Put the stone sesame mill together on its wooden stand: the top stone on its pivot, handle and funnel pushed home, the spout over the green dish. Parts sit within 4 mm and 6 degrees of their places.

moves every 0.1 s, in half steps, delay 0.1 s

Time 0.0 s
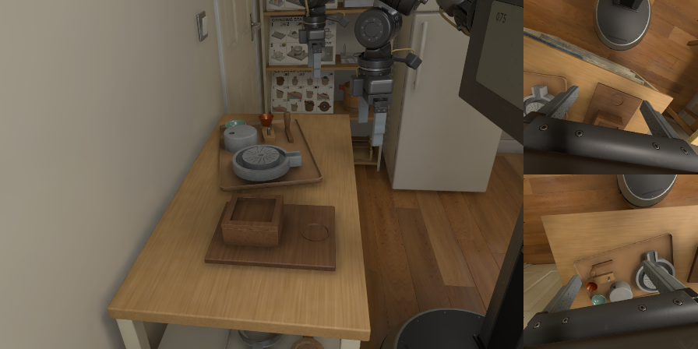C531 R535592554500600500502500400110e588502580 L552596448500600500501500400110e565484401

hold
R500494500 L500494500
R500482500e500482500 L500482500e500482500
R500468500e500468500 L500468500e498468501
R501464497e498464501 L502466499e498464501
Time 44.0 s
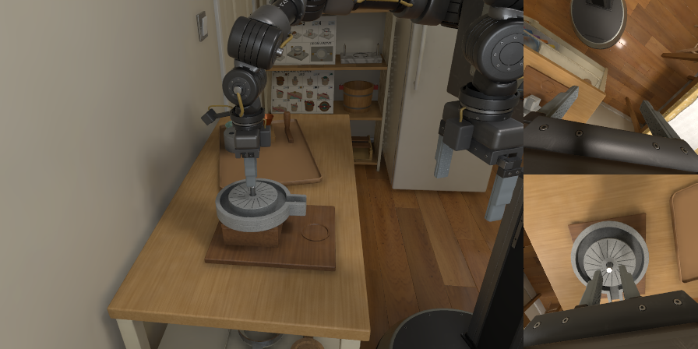C531 R488616440500600500506501600034e522527489 L571589376500600500521500402110e585482329

R495502621500500498540
R495512633500500498540
R495516635500500500532e511496616
R495518635
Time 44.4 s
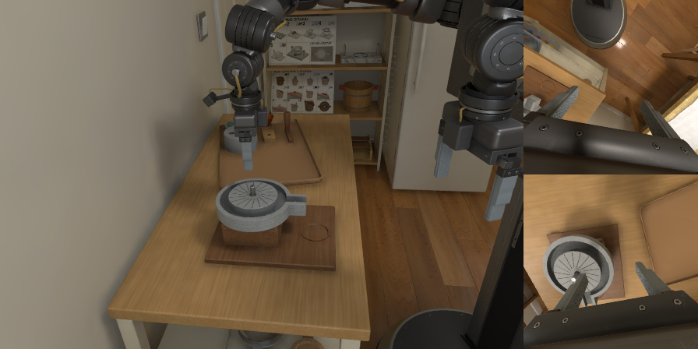C531 R487615462500600499506501600092e521525509 L570589376500600500521500402110e585482329

R497518633
R497518635
R495518635
R495518635
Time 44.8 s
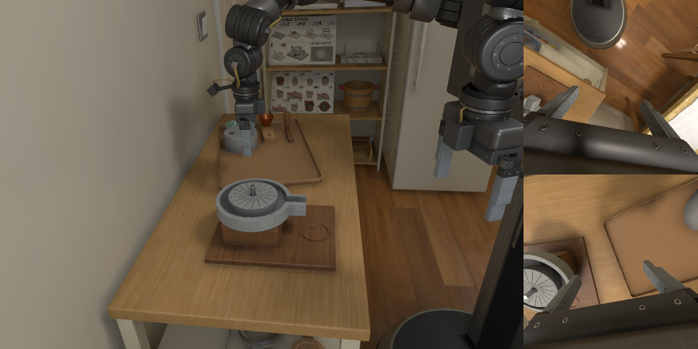C531 R486618489499600499506501600109e525526531 L571589376500600500521500402110e585482329

R495518635
R495516635502500500500e531504565
R495516633e533510563
R494516631e533520559
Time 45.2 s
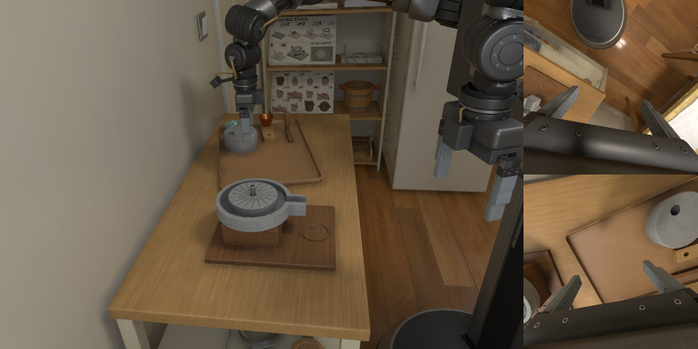C531 R484622517500600499506501600109e532528547 L570589376500600500521500402110e585482329

R496520631e530528553
R495522621e524522540
R496524607e517522526
R496526577e510528517
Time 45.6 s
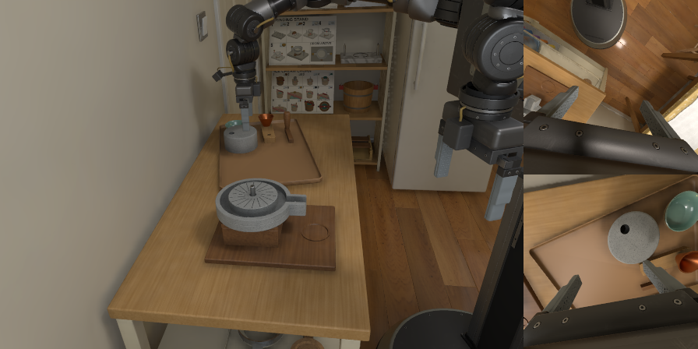C531 R483626543500600499506501600109e538532558 L570589376500600500521500402110e585482329

R499526546e505526510
R500518520e502518504
hold
hold
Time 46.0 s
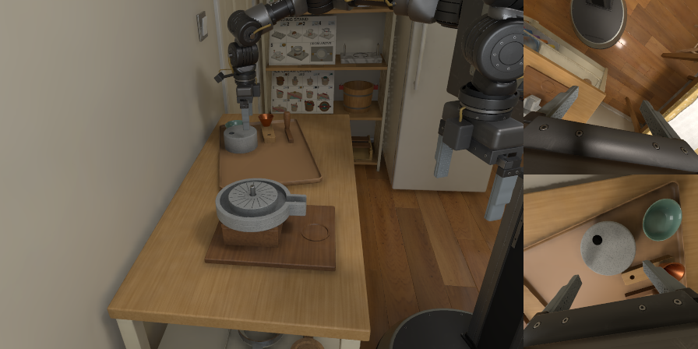C531 R483631554500600500506500600109e539537560 L570589376500600500521500402110e585482329

R500498500
hold
R500510500
R502526498
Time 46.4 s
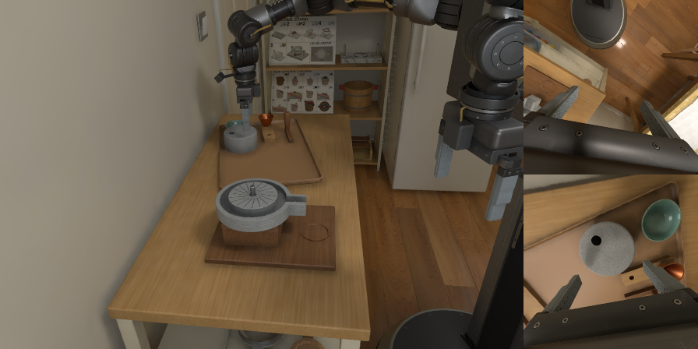C531 R483631554500600500506500600109e539537560 L571589376500600500521500402110e586482328

R502538500
R502540500
R498548500
R490562499
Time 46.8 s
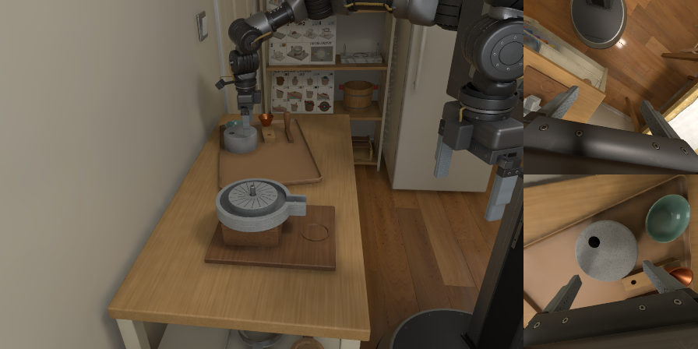C531 R483636554500600500506500600109e538540560 L570589376500600500521500402110e586482329

R486564500
R484548502
R488526501
R496510500
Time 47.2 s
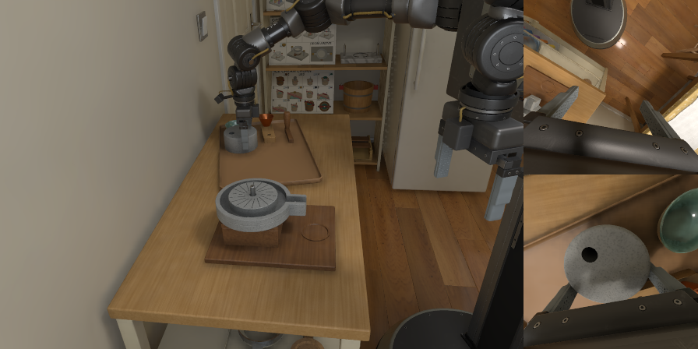C531 R481648554500600500506500600109e535548555 L570589376500600500521500402110e586482329

hold
hold
R500498500500500500475
hold
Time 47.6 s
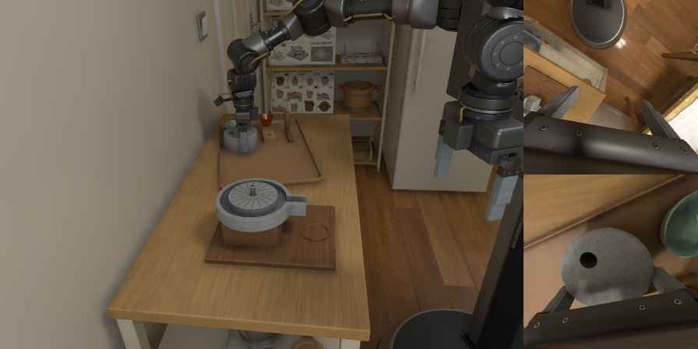C531 R480650554500600500506500600109e535549554 L571589376500600500521500402110e586482329

hold
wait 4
R500482500
R499462494
R500446466500492500500
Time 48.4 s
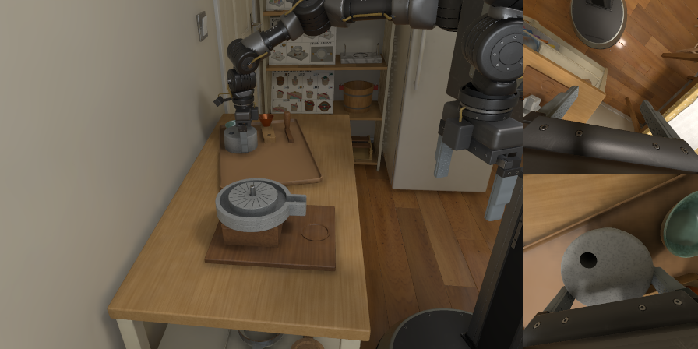C531 R480650554500600500506500600108e535549554 L570589376500600500521500402110e586482329

R506440431500484502500
R511434398500476502500
R511438384500472502500
R509446378500470502500
